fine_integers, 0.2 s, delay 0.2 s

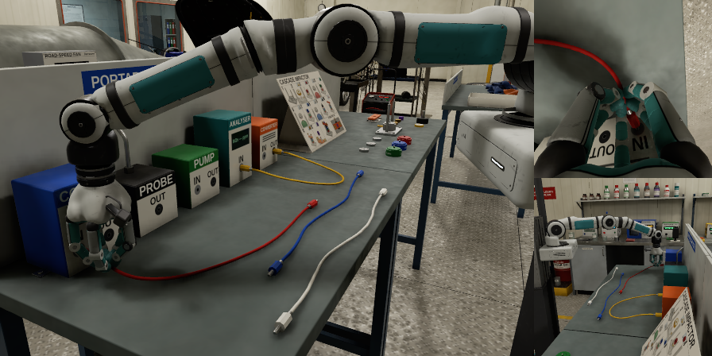R 790 173 42, 2 -1 -100, 100 -8 2, 7, tips 0 -11 144, 13 -6 145, 7 10 144, -8 6 143, -5 -3 141. Base. Camera 404 775 419, 16 -93 -32, -99 -17 0
78966,17331,4212,22978,21148,82,650,0,-1140,14394,1295,-555,14489,651,1025,14399,-820,608,14316,-500,-266,14103,0,0,0

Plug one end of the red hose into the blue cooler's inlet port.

79565,17149,4604,22972,21133,106,2247,0,1208,12577,-2198,760,11313,-1336,-1834,11328,1379,-1885,11420,2143,714,11546,-2,1,0
